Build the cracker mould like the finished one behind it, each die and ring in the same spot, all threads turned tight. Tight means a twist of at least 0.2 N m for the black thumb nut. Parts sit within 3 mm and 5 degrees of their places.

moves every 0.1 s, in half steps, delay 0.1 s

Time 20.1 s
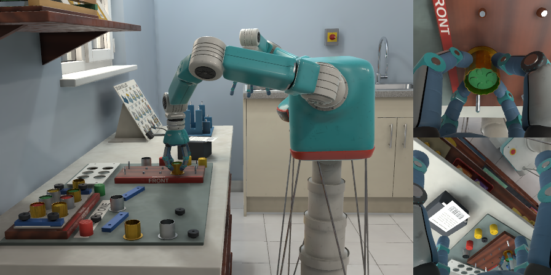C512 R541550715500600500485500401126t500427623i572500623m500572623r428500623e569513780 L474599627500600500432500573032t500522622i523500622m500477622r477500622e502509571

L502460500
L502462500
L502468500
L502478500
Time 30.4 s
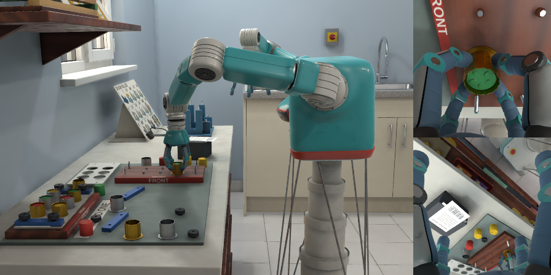C512 R542550715500600500485500401126t500427623i572500623m500572623r428500623e569513780 L474601628500600500432500573032t500522622i523500622m500477622r478500622e502511571

L508500501i484502493m498518492r514502494
L506498501i484502493m499518492r514502494
L502500500i484502493m499518492r514502494
Li484502493m499518492r514502494
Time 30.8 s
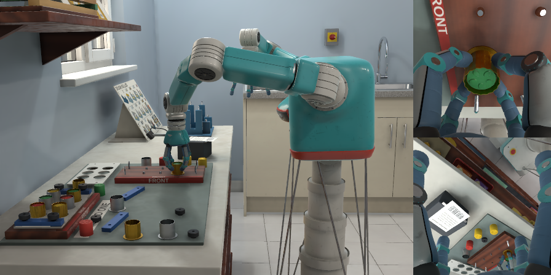C512 R541550715500600500485500401126t500427623i572500623m500572623r428500623e569513780 L474601627500600500432500573032t500522622i523500622m500477622r478500622e502511571

L502502500i484502493m499518492r514502494
Li484502493m499518492r514502494
L502504498i484502493m499518492r514502494
L504502499i484502493m499518492r514502494
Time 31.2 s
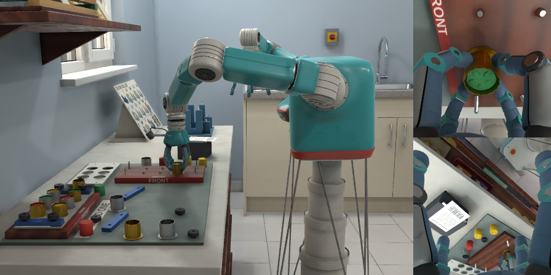C512 R542550715500600500485500401126t500427623i572500623m500572623r428500623e569513780 L474601628500600500432500573032t500522622i523500622m500477622r478500622e502511571

L508500499i484502493m499518491r514503494
L508500499i484503493m499518491r514503494
L508498497i484503493m499518492r514503494
L506496499i484503493m499518492r514503494
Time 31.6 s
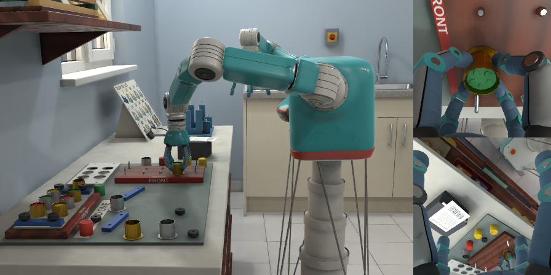C512 R541550715500600500485500401126t500427623i572500623m500572623r428500623e569513780 L474601627499600500432499573031t500523622i523500622m500478622r478500622e502511571

L504498499i484503493m499517492r514503494
L502500498i484503493m499518492r514503494
L502502498i484503493m499518492r514503494
Li485503493m499518492r514503494
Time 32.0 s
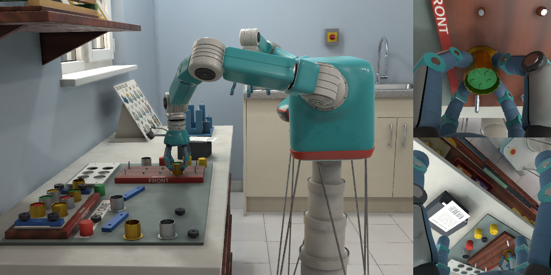C512 R541550715500600500485500401126t500427623i572500623m500572623r428500623e569513780 L474601627499600500432499573032t500523622i523500622m500478622r478500622e502511571

L504502499i485503493m499518492r514503494
L506502499i485503493m499518492r514503494
L505498495i485503493m499518492r514503494
L502498496t500487494i484503493m499518492r514503494
L502500496i485503494m499517492r514503494
L502502496i485503494m499518492r515503494
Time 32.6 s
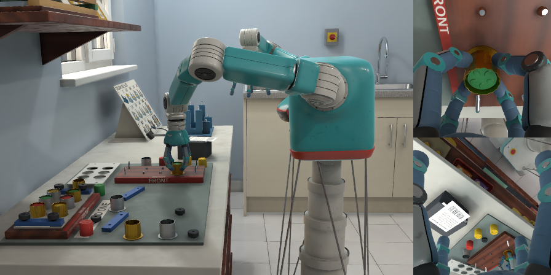C512 R541550715500600500485500401126t500427623i572500623m500572623r428500623e569513780 L474601627500600500432499573032t500523622i523500622m500478622r477500622e502511570

L502502498i485503494m499518492r515503494
L502504498i485503494m499518492r514503494
L502502496i485503494m499518492r514503494
L503500492i485503494m499518492r515503494
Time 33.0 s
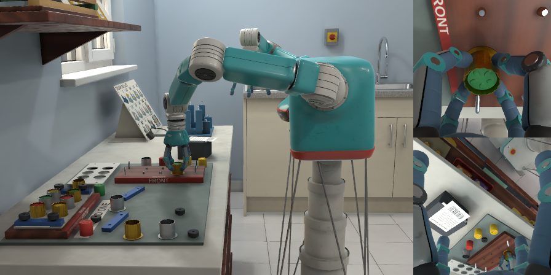C512 R542550715500600500485500401126t500427623i572500623m500572623r428500623e569513780 L474601627500600500432499573031t500523622i523500622m500478622r477500622e502511570

L502500498i485503494m499517492r515503494
Li485503494m499517492r515503494
Li485503494m499518492r515503494
L502502498i485503494m499518492r515503494
